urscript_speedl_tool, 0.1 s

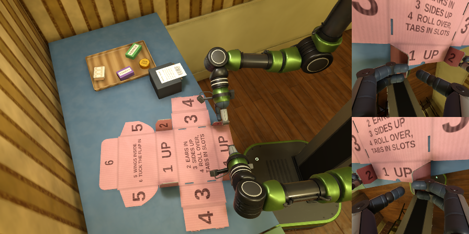R 152 849 487, 14 91 -39, -5 40 92, 17, tips 0 -19 130, 12 11 129, -12 18 131. L 170 849 316, 6 91 41, -13 -40 91, 17, tips 0 19 129, 12 -12 128, -12 -18 130. Base. Camera 921, -3 86 52, 100 3 0

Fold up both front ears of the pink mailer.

speedl(in_tool([0.008, -0.027, 0.075, 0.00, 0.00, 0.00]), a=5) # right
rq_move(216) # right
set_thumb([0.000, 0.000, 0.000]) # right
set_index([0.000, 0.019, 0.009]) # right
set_middle([0.000, 0.000, 0.000]) # right
speedl(in_tool([0.008, 0.022, 0.084, 0.00, 0.00, 0.00]), a=5) # left
rq_move(215) # left
set_thumb([0.000, 0.000, 0.000]) # left
set_index([0.000, -0.019, 0.008]) # left
set_middle([0.000, 0.000, 0.000]) # left
set_base([0.000, 0.000, 0.00])
